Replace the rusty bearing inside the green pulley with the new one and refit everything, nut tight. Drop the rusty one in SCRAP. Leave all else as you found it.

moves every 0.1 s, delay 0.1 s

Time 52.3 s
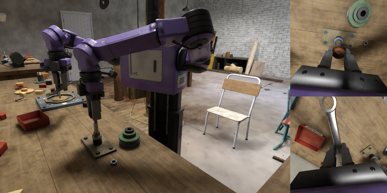C518 R407553442500600500600500502019e388499524 L455565395500600500556500417033e538493389

L506469490500504500500e508492502
L504480493
hold
hold
hold
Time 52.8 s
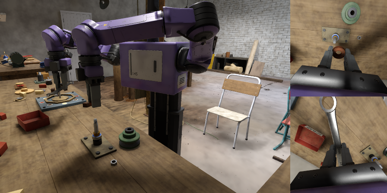C518 R407553442500600500600500502019e388499524 L457553391500600500551500414033e541489390

hold
B500500498
B500500491
B500500481
B500500470
R499499502 L499499501 B500500461
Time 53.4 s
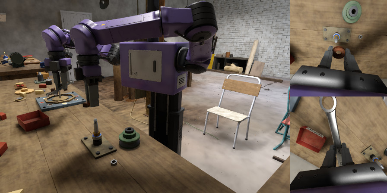C518 R406553445500600500600500499019e389499527 L454553392499600500549500413033e538489390

L499499501 B500500452
L499499501 B500500444
R500499501 B500500437
B500500432
L500500501 B500500427
